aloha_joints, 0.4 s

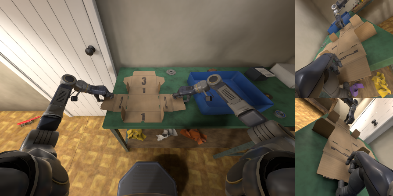R joints 53 67 -80 66 110 -73 -74, 539 -223 13, 4 16 -99, 21 96 17, 31, tips 16 15 107, 16 78 107, 6 44 74, -10 40 66, -22 39 60. L joints 52 58 -57 59 94 -89 -80, 539 278 18, 5 -20 -98, -22 95 -20, 30, tips 16 -16 107, 16 -78 108, 6 -44 74, -10 -40 66, -22 -39 60. Torso joints 496. Base. Head 0 50. Camera 111 0 553, 64 0 -77, 0 -100 0
[0.906, 1.012, -0.992, 1.031, 1.638, -1.552, -1.396, 0.31, 0.016, -0.016, 0.107, 0.016, -0.078, 0.108, 0.006, -0.044, 0.074, -0.010, -0.040, 0.066, -0.022, -0.039, 0.060, 0.933, 1.167, -1.398, 1.150, 1.911, -1.267, -1.300, 0.32, 0.016, 0.015, 0.107, 0.016, 0.078, 0.107, 0.006, 0.044, 0.074, -0.010, 0.040, 0.066, -0.022, 0.039, 0.060, 0.496, 0.000, 0.000, 0.000, 0.000, 0.871]

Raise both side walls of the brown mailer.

[0.940, 0.992, -0.981, 1.066, 1.693, -1.520, -1.355, 0.30, 0.016, -0.016, 0.107, 0.016, -0.078, 0.108, 0.006, -0.043, 0.074, -0.011, -0.040, 0.066, -0.022, -0.039, 0.060, 0.980, 1.125, -1.347, 1.189, 1.954, -1.244, -1.289, 0.31, 0.015, 0.016, 0.107, 0.016, 0.078, 0.107, 0.006, 0.044, 0.074, -0.010, 0.040, 0.066, -0.022, 0.039, 0.060, 0.497, 0.000, 0.000, 0.000, 0.001, 0.871]
